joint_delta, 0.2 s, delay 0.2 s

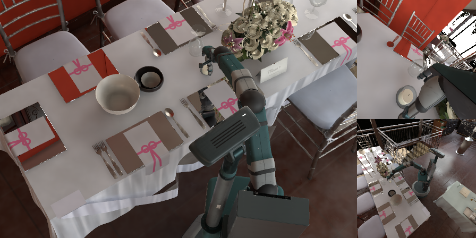R joints -21 42 76 25 0, 707 265 82, 0 0 -100, 93 36 0, 66, tips 15 -8 124, 16 102 125, 7 43 74. Torso joints 476. Camera -721 308 1999, 50 2 -86, 12 -99 4

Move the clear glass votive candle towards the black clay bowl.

R505504500495495501t500501501i500500500m500500500
